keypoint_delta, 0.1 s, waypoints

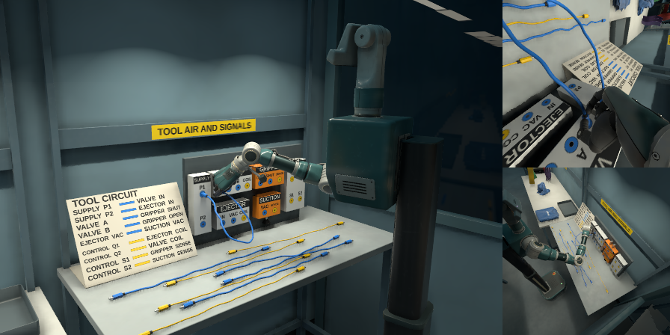R -118 435 1571, -29 66 70, -71 34 -61, 3, tips 20 34 106, 19 58 108, 6 46 63, -11 44 55, -22 42 51. Base. Camera 661, 0 21 98, 100 -1 0

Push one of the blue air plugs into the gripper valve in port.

R497499505497501498503498504t500520489i503481487m500500499r500500500l500499500 B500499500
